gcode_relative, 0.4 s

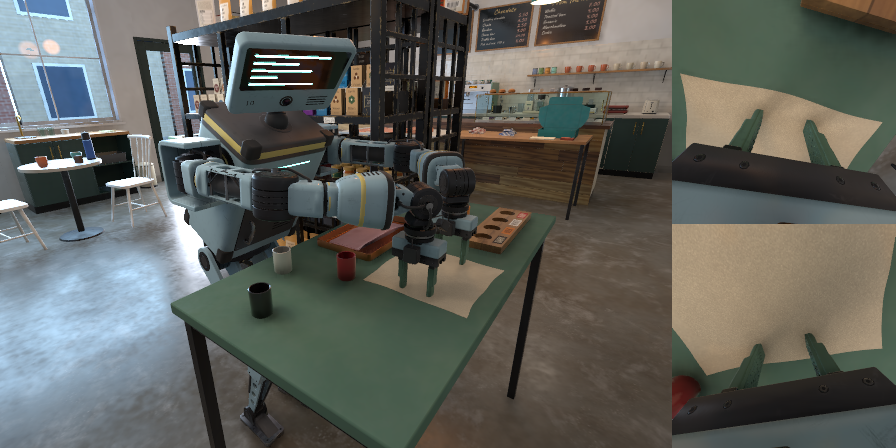R 638 -64 14, 0 -1 -100, 100 2 0, 57. L 638 133 15, 0 1 -100, 100 0 0, 57. Base. Camera 958 -732 437, -60 72 -34, 77 63 -3

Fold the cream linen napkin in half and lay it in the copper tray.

T1 G91 G1 X-0.5 Y0.0 Z-6.1
T2 G91 G1 X0.1 Y0.6 Z-6.8 A0.0 B-0.2 C-0.1 S57.2
